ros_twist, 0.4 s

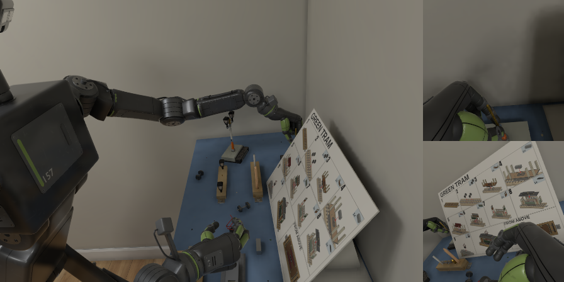R 462 -8 130, -5 94 -35, 100 5 0, 30, tips 15 24 124, 24 69 125, 6 69 126, -10 40 66, -21 39 59. L 663 412 96, 17 -33 -93, -91 -42 -1, 0, tips 15 -38 125, 16 -56 125, 6 -44 68, -10 -41 61, -21 -40 55. Base. Camera 571 -480 635, -20 85 -49, 98 14 -14

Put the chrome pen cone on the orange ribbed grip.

right_twist: {linear: {x: 0.000, y: 0.000, z: 0.000}, angular: {x: 0.00, y: 0.00, z: 0.00}}
right_gripper: {position: 0.030}
right_thumb: {thumb_x: 0.000, thumb_y: 0.000, thumb_z: 0.000}
right_index: {index_x: 0.000, index_y: 0.000, index_z: 0.000}
right_middle: {middle_x: 0.000, middle_y: 0.000, middle_z: 0.000}
right_ring: {ring_x: 0.000, ring_y: 0.000, ring_z: 0.000}
right_little: {little_x: 0.000, little_y: 0.000, little_z: 0.000}
left_twist: {linear: {x: -0.001, y: 0.001, z: -0.034}, angular: {x: 0.00, y: 0.00, z: 0.00}}
left_gripper: {position: 0.000}
left_thumb: {thumb_x: 0.000, thumb_y: 0.000, thumb_z: 0.000}
left_index: {index_x: 0.000, index_y: 0.000, index_z: 0.000}
left_middle: {middle_x: 0.000, middle_y: 0.000, middle_z: 0.000}
left_ring: {ring_x: 0.000, ring_y: 0.000, ring_z: 0.000}
left_little: {little_x: 0.000, little_y: 0.000, little_z: 0.000}
cmd_vel: {linear: {x: 0.000, y: 0.000}, angular: {z: 0.000}}
